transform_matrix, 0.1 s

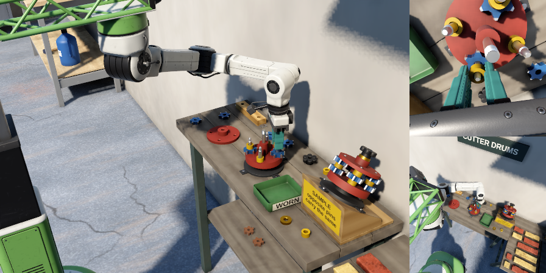R 758 -140 99, 0 0 -100, 34 94 0, 24. Base. Camera -22 -1310 990, 34 78 -52, 90 -44 -7
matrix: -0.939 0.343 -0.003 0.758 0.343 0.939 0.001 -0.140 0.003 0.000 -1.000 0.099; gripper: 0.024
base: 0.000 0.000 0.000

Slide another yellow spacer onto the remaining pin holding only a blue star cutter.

matrix: -0.940 0.343 -0.001 0.758 0.343 0.940 0.001 -0.140 0.001 0.001 -1.000 0.085; gripper: 0.013
